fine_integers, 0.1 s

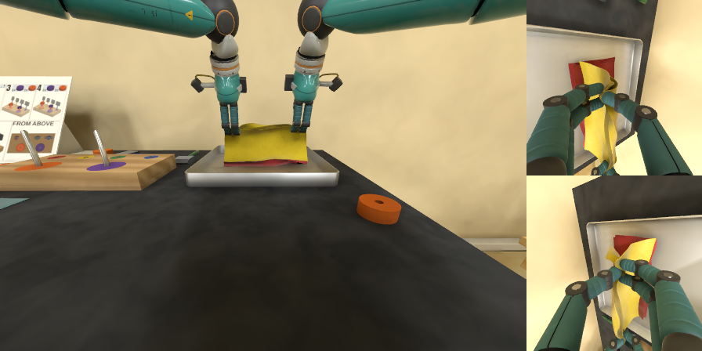R 709 -94 119, 56 1 -83, -83 -1 -56, 0, tips 0 2 143, 12 15 144, -12 13 146. L 712 83 116, 56 1 -83, 83 -2 56, 0, tips 0 -9 141, 12 -22 145, -12 -21 145. Base. Head 0 20. Camera 192 0 154, 94 0 -34, 0 -100 0
70872,-9385,11915,-18943,18625,-5721,0,0,159,14307,1152,1531,14386,-1152,1309,14575,71154,8264,11577,18990,18778,5954,0,0,-869,14061,1152,-2187,14494,-1151,-2124,14478,0,0,0,6,3502

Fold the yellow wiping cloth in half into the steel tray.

70158,-9452,10816,-18937,18630,-5727,0,0,2095,12981,1151,510,14011,-1152,-763,13672,70443,8261,10565,18984,18764,5964,22,0,-2246,13039,1152,-823,14011,-1151,-763,14016,-10,-2,5,7,3504
